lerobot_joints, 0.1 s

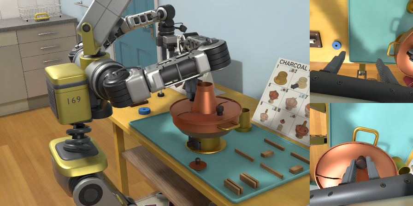R joints 106 20 -97 100 -75 86 -39, 399 -24 187, 0 0 -100, 88 47 0, 25. L joints 107 45 -83 107 -73 105 -121, 400 176 269, 0 0 -100, -10 -100 0, 79. Torso joints 378. Base. Camera -314 -1312 712, 37 86 -35, 91 -42 -6
{"right_j1.pos": 106.0, "right_j2.pos": 19.6, "right_j3.pos": -96.6, "right_j4.pos": 100.2, "right_j5.pos": -75.2, "right_j6.pos": 86.2, "right_j7.pos": -38.6, "right_grip.pos": 23, "left_j1.pos": 106.9, "left_j2.pos": 45.0, "left_j3.pos": -82.8, "left_j4.pos": 106.5, "left_j5.pos": -72.6, "left_j6.pos": 104.5, "left_j7.pos": -120.9, "left_grip.pos": 71, "t1.pos": 377.8, "forward.pos": 0.0, "left.pos": 0.0, "turn_left.pos": 0.0}

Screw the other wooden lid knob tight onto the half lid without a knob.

{"right_j1.pos": 108.3, "right_j2.pos": 19.0, "right_j3.pos": -99.2, "right_j4.pos": 99.8, "right_j5.pos": -73.2, "right_j6.pos": 84.5, "right_j7.pos": -13.8, "right_grip.pos": 0, "left_j1.pos": 106.9, "left_j2.pos": 45.0, "left_j3.pos": -82.8, "left_j4.pos": 106.5, "left_j5.pos": -72.5, "left_j6.pos": 104.5, "left_j7.pos": -120.9, "left_grip.pos": 71, "t1.pos": 377.7, "forward.pos": 0.0, "left.pos": 0.0, "turn_left.pos": 0.0}
